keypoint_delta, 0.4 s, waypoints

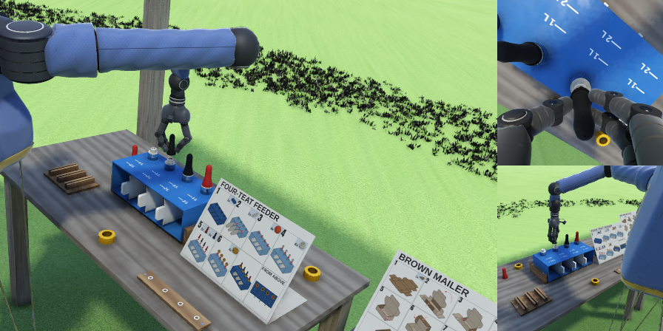R -174 851 1879, -1 100 1, -98 -1 21, 19, tips 0 -21 176, 15 21 178, -15 20 177. Base. Camera 1093, 6 43 90, 99 -14 0

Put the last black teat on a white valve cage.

R501529492482500505512499499t500504499i500496498m500497499 B500500500
